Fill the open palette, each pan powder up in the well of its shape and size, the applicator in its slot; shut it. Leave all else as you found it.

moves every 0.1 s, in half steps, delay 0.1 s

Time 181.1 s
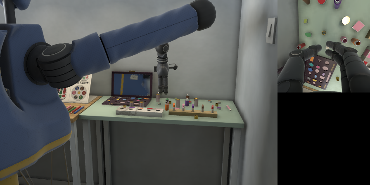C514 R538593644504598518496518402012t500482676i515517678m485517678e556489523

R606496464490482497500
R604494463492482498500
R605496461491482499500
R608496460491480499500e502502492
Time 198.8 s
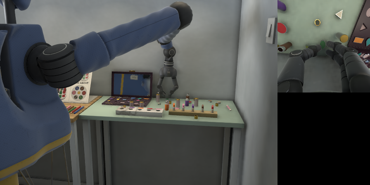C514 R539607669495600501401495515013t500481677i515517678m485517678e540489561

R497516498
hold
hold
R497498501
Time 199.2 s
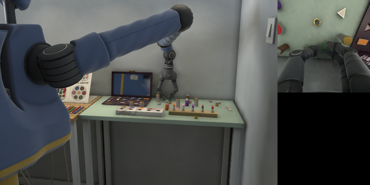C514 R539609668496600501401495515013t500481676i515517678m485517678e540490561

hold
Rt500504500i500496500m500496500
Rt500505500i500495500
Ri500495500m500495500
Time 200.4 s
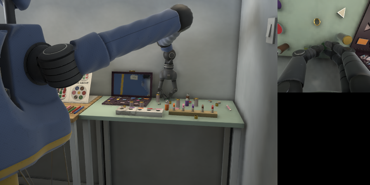C514 R539609669496600501401495515000t500490676i515511678m485512678e540490561

hold
hold
R497488498t500508497i500491497m500491497
R496472495t500506497i500493497m500492497e496486500
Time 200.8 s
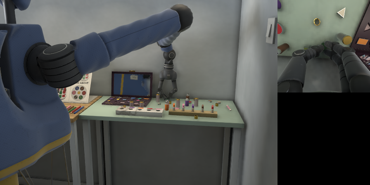C514 R539608669496600501401495515000t500489676i515511678m485511678e540490561

R494446482t500506498i500494498m500493498e498468485
R488426469t500505498m500494498
R482430461500498500500m500495498
R479448462500492500500t500505498i500496499
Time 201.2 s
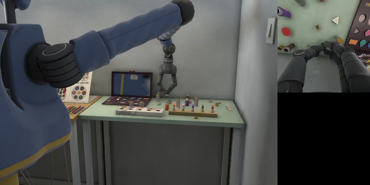C514 R537595663496600502401496514000t500488676i515509678m485511678e541482553

R473474475498484499500i500497499
R465490488498478499500t500504498
R457498497497472501500m500496498
R453496500500466500500
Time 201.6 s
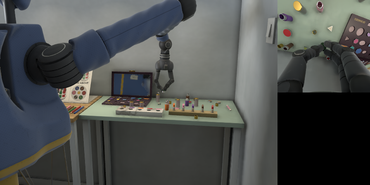C514 R530593659496600501400496498000t500488676i515509678m485511678e541478552

R450496502500462500500
R450494502500464500500e481484519
R450496502500464500500e481486519
R452498502500464500500
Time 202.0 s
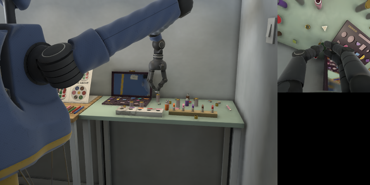C514 R520592660496600500404496471000t500488676i515509678m485511678e537474554

R451498503500462500500
R451496503500464500500
R450496502500464500500
R450498502500464500500
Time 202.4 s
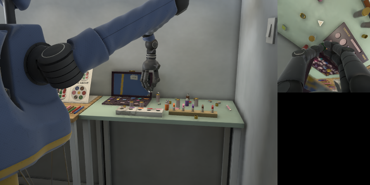C514 R509592660497600499417496445000t500488676i515509678m485511678e534472558

R451498503500464500500
R452498502500464500500e478486522
R451496503499464502500
R450496502499464502500
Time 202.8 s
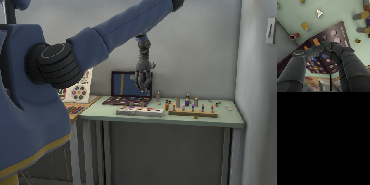C514 R499592661497600497435496424000t500488676i515509678m485511678e529468562

R451498501500464500500
R451498503500462500500
R453506504499464502500
R454520503499466502500
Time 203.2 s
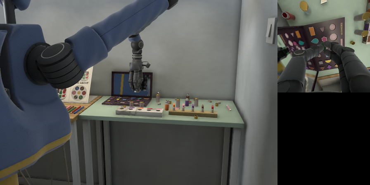C514 R489593662497600496459495409000t500488676i515509678m485511678e524466566

R462538501502472501500
R471544501502480501500e494520525
R483536501500488500500
R491524499
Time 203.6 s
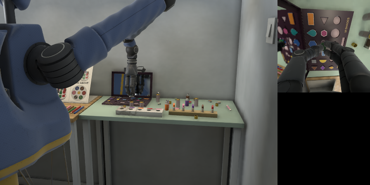C514 R483602662498600496474495403000t500488676i515509678m485511678e522469571

R497510498
R498500499502500501500
hold
hold
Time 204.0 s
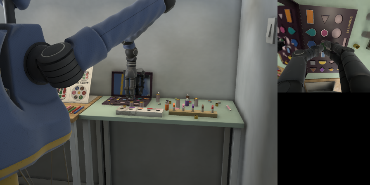C514 R483604662497600496475496403000t500488676i515509678m485511678e522470571

R497500498498502499500
R498504496
R498506496499502497500
R499506497
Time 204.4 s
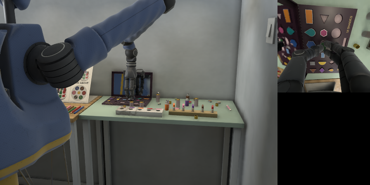C514 R483605661498600495474495404000t500488676i515509678m485511678e522470572

R498506499
R498506499
R496506500
R496506500
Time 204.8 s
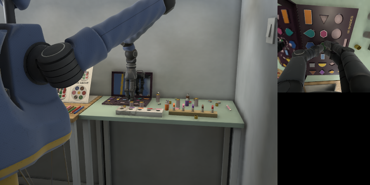C514 R483607661499600495473495404000t500488676i515509678m485511678e522471573

hold
hold
hold
Rt500503498i500498499m500498499
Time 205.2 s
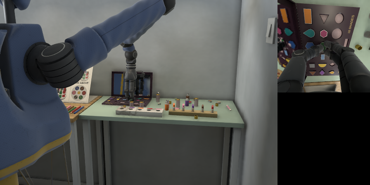C514 R482607661499600495473495404000t500488676i515509678m485510678e522472573

Rt500500499i500502499m500501499
Rt500495500i500506500m500505500
R498498499t500494501i500507501m500506501
Rt500493501i500506501m500506501
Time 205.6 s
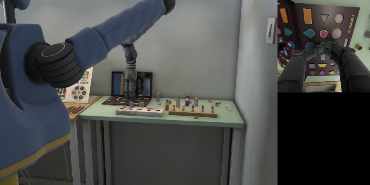C514 R482607661499600495473495404006t500485676i515513678m485514678e522472573

Rt500495501
Rt500496501
hold
hold
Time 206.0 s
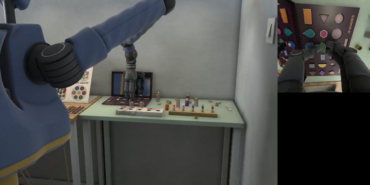C514 R483607661499600495473495404014t500480677i515516678m485517678e522472573

hold
Rt500501500
hold
R498496499t500502500
R501484498500498500500
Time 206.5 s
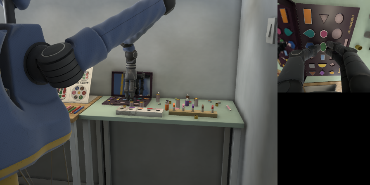C514 R483607661499600495473495404014t500480677i515516678m485517678e522472573

R505470496500496500500
R523458488502488501500
R545452480503478499500e523484458
R572464469503466499500e541502448
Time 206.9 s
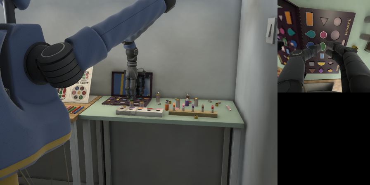C514 R487601660499600496480496402013t500482677i515516678m485517678e525468566

R591486461502458501500e555522440
R604496460503452499500e560530436
R605498458503452499500
R594498461503456499500e548526440
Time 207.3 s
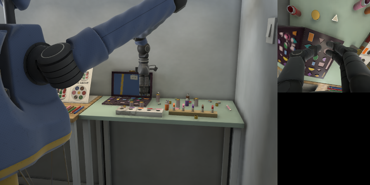C514 R508598652499600498513498401012t500482677i515516678m485517678e537471552

R582496465504460498500e541528448
R558496477502472497500
R534496486501482498500
R513496494
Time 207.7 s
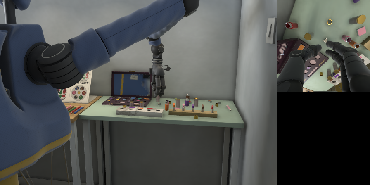C514 R524598646500600500538500407012t500482677i515516678m485517678e543474543

hold
R498498499
hold
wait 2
R495514501
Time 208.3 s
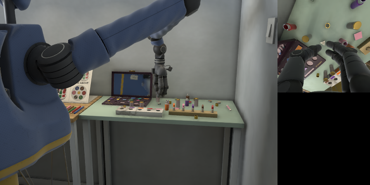C514 R525598645500600500539500408012t500482677i515516678m485517678e543474542

R493532503
R496542502
R498540499
R498528499
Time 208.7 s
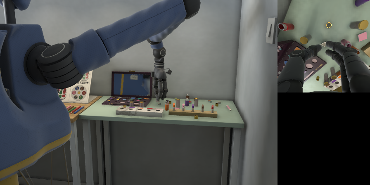C514 R525605646500600500539500408012t500482677i515516678m485517678e544479544

R497516498e509524505
R497506498e508520502
R498500499e505514503
hold
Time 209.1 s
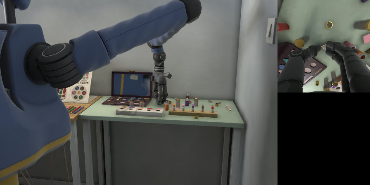C514 R525609645500600500539500408012t500482677i515516678m485517678e546482545

hold
R497496498t500505500i500495500m500496500
Rt500506500m500495500
Rt500506500i500495500m500495500
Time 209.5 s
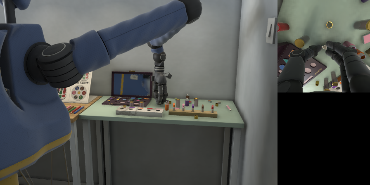C514 R525609645500600500539500408007t500485677i515514678m485515678e546482544

R498498499t500501500i500494500m500495500
Rt500499499i500494500m500494500
Rm500494500
Rt500502499i500500499m500499499
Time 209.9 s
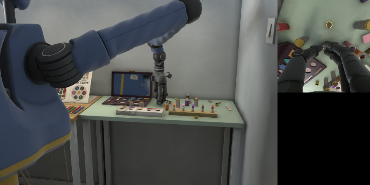C514 R525609645500600500539500408001t500485677i515508679m485510679e546482544

Rt500501500i500503500m500502500
Rt500499500i500507500m500505500
Rt500496500i500508500m500507500
Rt500495500
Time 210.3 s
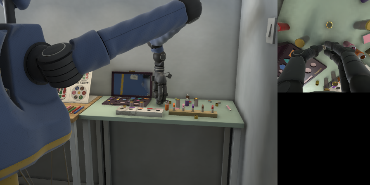C514 R525609645500600500539500408005t500485676i515513678m485513678e546482544

hold
Rt500496501
hold
hold
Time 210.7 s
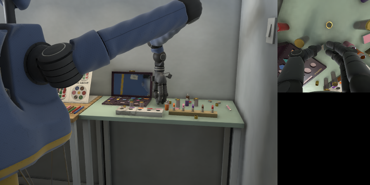C514 R525609645500600500539500408013t500481677i515516678m485517678e546482544

hold
hold
R497484498t500499500
R497466498t500501500
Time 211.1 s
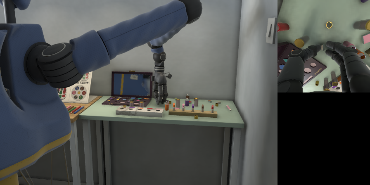C514 R525608645500600500539500408014t500480677i515516678m485517678e546481544

R498448499
R498442499500502500500
R497460498
R497482498
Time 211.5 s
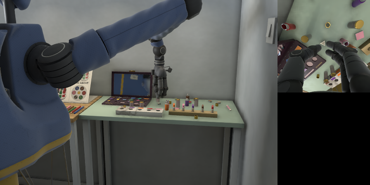C514 R525598645500600500539500408013t500481677i515517678m485517678e545477542

hold
hold
hold
R496514502499490497500
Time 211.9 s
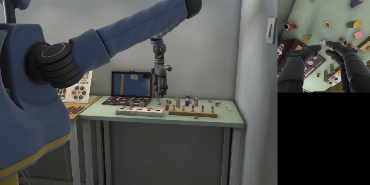C514 R525598645500600500539500408013t500481677i515517678m485517678e545477542

R497532505499482497500
R498542503500486500500
R498540499
R499530497
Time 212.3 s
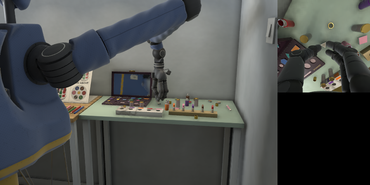C514 R525606645500600500547500412013t500481677i515517678m485517678e545481544

R498516499e500510507
R496506500
hold
hold
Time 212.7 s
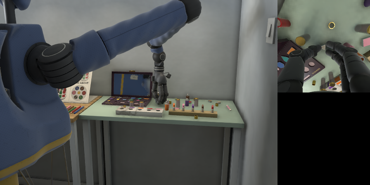C514 R525609645500600500547500412012t500482677i515517678m485517678e545481545

hold
hold
hold
Rt500504500i500496500m500496500
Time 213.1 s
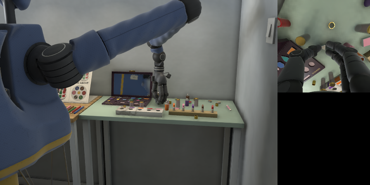C514 R525609645500600500547500412012t500482677i515517678m485517678e545481545

R496498500t500505500i500495500m500495500
Rt500505500m500495500
Rt500505500i500499500m500495500
Rt500506500m500495500
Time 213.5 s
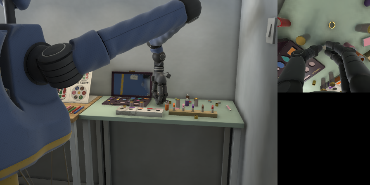C514 R524609645500600500547500412005t500486677i515514678m485512678e545481545

R498498499t500506500m500494500
R498496499t500503498i500497499m500498499
R498488499t500504497i500495498m500496498
R495478501500496500500t500506497i500492498m500495497
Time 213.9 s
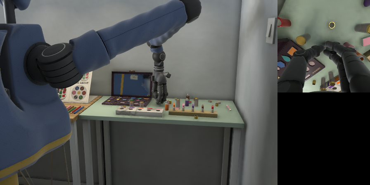C514 R525608645500600500547500412000t500490676i515513678m485509678e545481545

R488464504500490500500t500507498i500492498m500494498
R481460508500484500500m500496499
R475472511500478500500t500502499
R471490513498472499500t500502499
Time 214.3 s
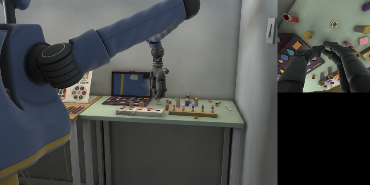C514 R521601647500600500557500418000t500494675i515507677m485506677e543477545

R469498516498468499500
R468496518500466500500
R469496516500466500500i500498500m500498499
R468496514500466500500t500500501i500500501m500499500e481488524
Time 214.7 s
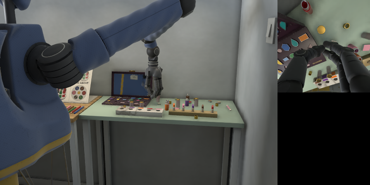C514 R515602651500600499576499435000t500493675i515507677m485506677e539475551

R467496515500466500500e483492525
R466496517500468500500t500501500e494510522
R466500517500468500500i500499499e501526522
R470500515500468500500e498518520
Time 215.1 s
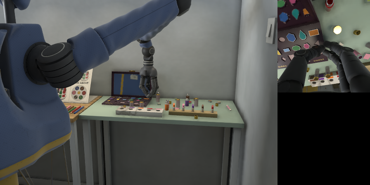C514 R508601654500600499590499456000t500493676i515507678m485507678e537475556

R474502512500472500500
R478502510500478500500i500499500
R485506505500486500500
R492506502
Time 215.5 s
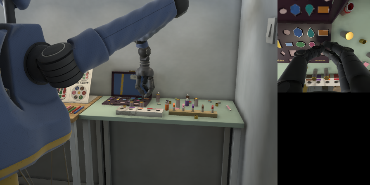C514 R504603656501600499596499472000t500493676i515507678m485507678e535475559

R496502500500498500500m500498499
R497498501
hold
hold
hold
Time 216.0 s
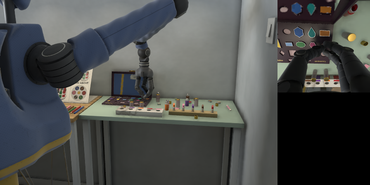C514 R503604657500600499596499473000t500493676i515507678m485507678e534476560

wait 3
R498488499
R500478496t500497500i500503500m500502500
R506468490t500487501i500512501m500512501
R515462483t500485500i500518500m500518500
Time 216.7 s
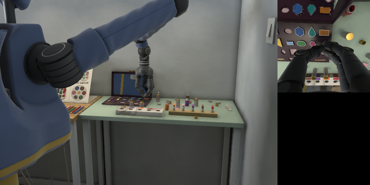C514 R504600656500600499596499473000t500490676i515510678m485509678e535474558

R524470475502500501500t500481500i500518500m500519500
R531484467t500487500m500513500
R532492466
R526496472
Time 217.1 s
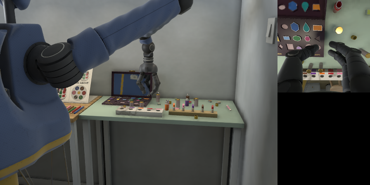C514 R511596650500600500596500473033t500471676i515527678m485527678e539472549

R517498480
R510498487
hold
hold
